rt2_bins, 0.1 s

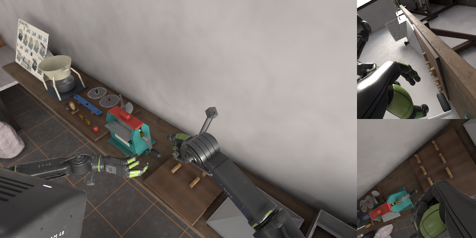R 463 159 263, -9 96 -27, 54 -18 -82, 0, tips 21 44 80, 17 48 125, 6 43 74, -10 40 67, -22 39 60. L 412 291 78, 96 -7 -25, 7 100 -3, 50, tips 15 -14 124, 24 -79 125, 7 -79 125, -10 -40 66, -21 -39 59. Camera 116 -229 837, 52 51 -68, 68 -73 -3

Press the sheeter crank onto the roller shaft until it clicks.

1 128 128 128 128 128 128 255 128 128 128 128 128 128 128 128 128 128 128 128 128 128 128 128 128 128 128 128 128 123 128 128 128 128 128 128 128 128 128 128 128 128 128 128 128
